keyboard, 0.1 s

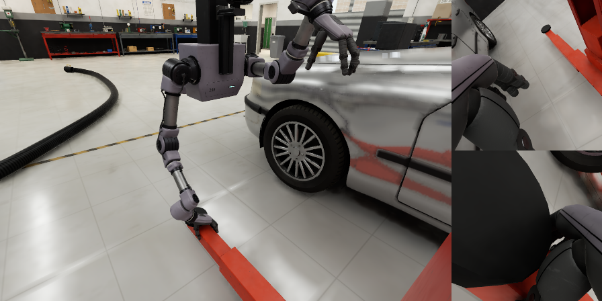R -88 900 771, 17 96 -21, 79 -1 62, 64, tips 10 6 124, 24 85 125, 5 85 125, -14 86 122, -36 87 110. L 292 88 661, 1 100 -1, -63 1 78, 96, tips 15 12 123, 26 -105 124, 5 -106 125, -16 -106 122, -40 -102 103. Base. Camera 995, 1 48 88, 100 -1 0

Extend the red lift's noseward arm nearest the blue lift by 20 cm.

R> a11 w13 x15
